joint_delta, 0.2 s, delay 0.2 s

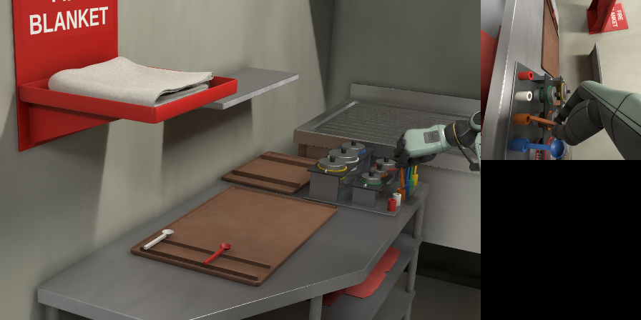R joints 3 20 106 55 -87 -102, 670 159 110, 69 28 -67, -23 96 16, 0, tips 20 40 149, 22 62 150, 8 54 75, -13 52 67. Torso joints 545. Base. Camera -1286 713 716, 95 -5 -30, -3 -100 5

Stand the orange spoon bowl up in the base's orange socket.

R498501486499509491500t501510497i500497499m500500500r500500500 B500500500
